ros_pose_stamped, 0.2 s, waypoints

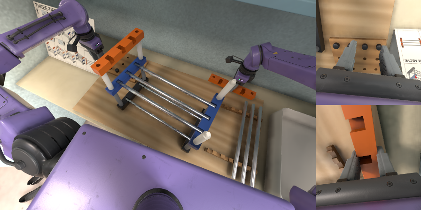R 605 -218 81, 1 0 -100, 98 -20 1, 36. L 460 459 174, 0 0 -100, 23 97 0, 49. Base. Head 20 64. Camera 109 22 633, 41 15 -90, 34 -94 0
right_pose: {position: {x: 0.6051, y: -0.2182, z: 0.0806}, orientation: {x: 0.775, y: 0.631, z: 0.001, w: 0.004}}
right_gripper: {position: 0.0357}
left_pose: {position: {x: 0.4602, y: 0.4589, z: 0.1738}, orientation: {x: -0.118, y: -0.993, z: 0.001, w: 0.001}}
left_gripper: {position: 0.0487}
base: {forward: 0.0000, left: 0.0000, turn_left: 0.000}
head: {pan: 0.349, tilt: 1.115}

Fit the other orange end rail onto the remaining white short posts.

right_pose: {position: {x: 0.5520, y: -0.2264, z: 0.1220}, orientation: {x: 0.837, y: 0.546, z: -0.003, w: 0.002}}
right_gripper: {position: 0.0254}
left_pose: {position: {x: 0.4596, y: 0.4588, z: 0.1743}, orientation: {x: -0.118, y: -0.993, z: 0.001, w: 0.000}}
